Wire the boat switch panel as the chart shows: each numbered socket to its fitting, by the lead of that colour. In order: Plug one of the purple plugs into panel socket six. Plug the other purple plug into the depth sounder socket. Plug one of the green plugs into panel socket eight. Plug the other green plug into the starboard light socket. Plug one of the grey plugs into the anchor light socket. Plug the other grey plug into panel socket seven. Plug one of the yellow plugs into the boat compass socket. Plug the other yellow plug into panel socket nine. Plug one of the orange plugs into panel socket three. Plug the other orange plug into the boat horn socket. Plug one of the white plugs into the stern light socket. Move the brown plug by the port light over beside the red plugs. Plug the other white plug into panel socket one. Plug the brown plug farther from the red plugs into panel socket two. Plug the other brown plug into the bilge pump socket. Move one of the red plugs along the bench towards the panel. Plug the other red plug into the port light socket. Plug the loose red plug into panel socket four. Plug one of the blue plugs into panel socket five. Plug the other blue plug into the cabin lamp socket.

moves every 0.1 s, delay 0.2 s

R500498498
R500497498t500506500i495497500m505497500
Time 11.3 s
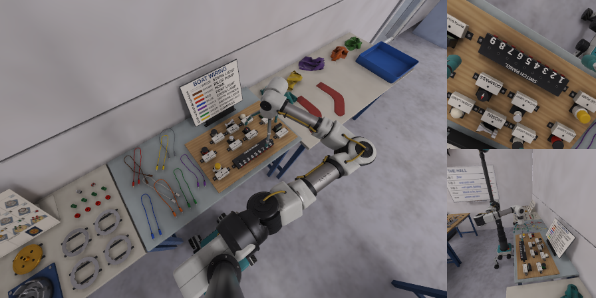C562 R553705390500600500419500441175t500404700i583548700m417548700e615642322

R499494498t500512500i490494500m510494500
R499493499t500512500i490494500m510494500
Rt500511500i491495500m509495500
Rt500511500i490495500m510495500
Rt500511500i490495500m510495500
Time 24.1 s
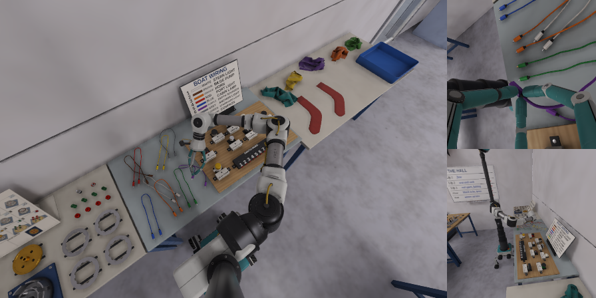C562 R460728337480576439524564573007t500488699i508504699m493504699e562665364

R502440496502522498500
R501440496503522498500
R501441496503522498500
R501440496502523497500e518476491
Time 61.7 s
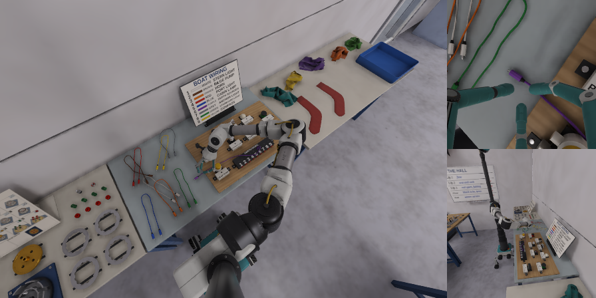C562 R467759351463589473572546553024t500482700i516509699m484509699e576665358

R484533491488498517500
R488532492492499512500
R492526495496500507500
R496516497
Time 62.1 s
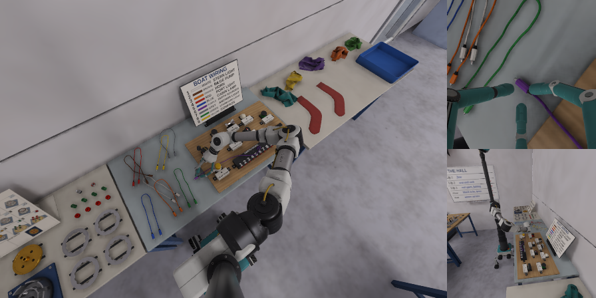C562 R461768347451577460560564548024t500482700i516510699m484509699e576673357

R498507498
Ri501501501
Rm500503501
Ri502503502
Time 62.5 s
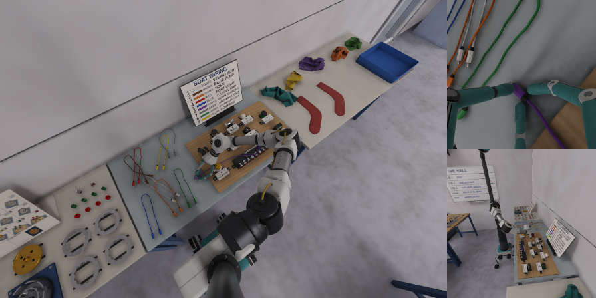C562 R459773347448574458558567546022t500482700i515507698m484507699e574679356

Rm500504502
Rt500503500i488495498m513496498
hold
Rm510497498
Ri493498499m507499499
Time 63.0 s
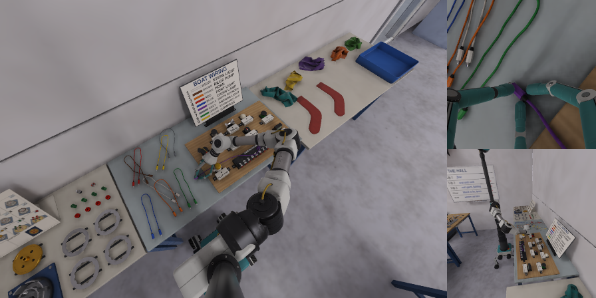C562 R459773347448574458558567546013t500483700i510505698m490505698e574679356

Ri492499499
R500499498i491498498
hold
hold
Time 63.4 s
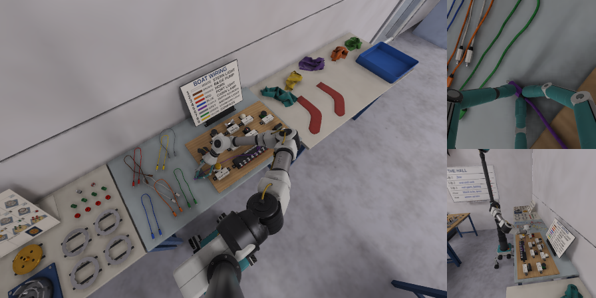C562 R459773346448574458558567546009t500485700i508503699m492503699e574679356

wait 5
R500498498
R500496498
R500494498
R499489499
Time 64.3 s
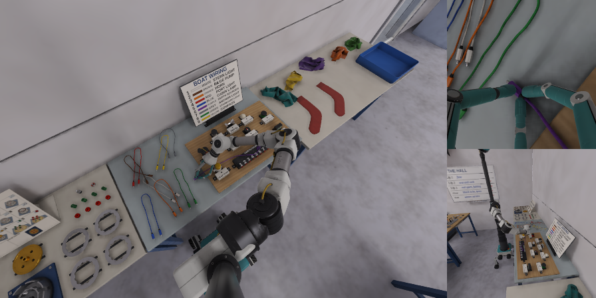C562 R459773346448574458558567546009t500485700i508503699m492503699e574679356

R499486499
R499488499
hold
hold
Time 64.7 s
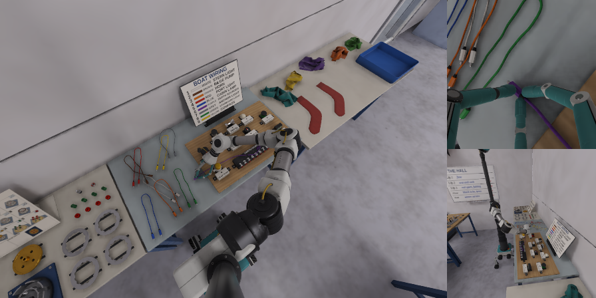C562 R459771346448574458558567547009t500485700i507503699m492503699e575678356

hold
R500486499501499499500
R499472499502497498500
R498458499505492495500e494475509
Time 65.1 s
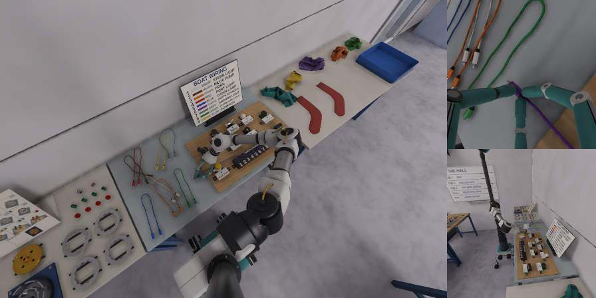C562 R459769346448574458558567547009t500485700i507503699m492503699e575677356

R497453498507486491500e486473513
R495450498510483489500e478470516
R495450498511482488500
R497449498513482489500
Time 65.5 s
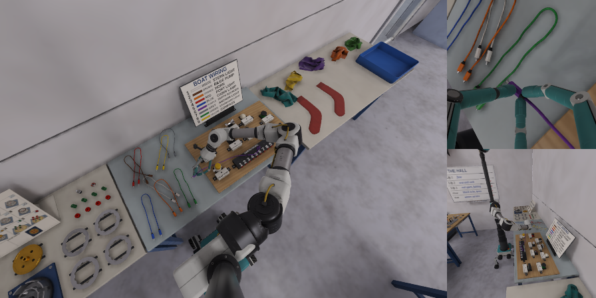C562 R459757346457580458557560556009t500485700i507503699m492503699e574671358

R498450498513481490500
R498450498514481491500
R498450500514481491500
R498450502514482492500e476469508
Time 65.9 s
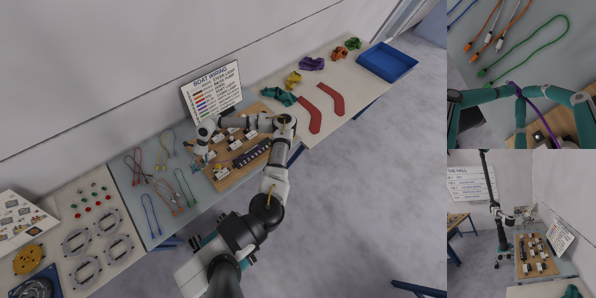C562 R460741346475590463549544575009t500485700i507503699m492503699e566661363

R499451505514482492500e477468506
R501454510515482493500e480468504
R504458516515482494500
R506465524516481495500
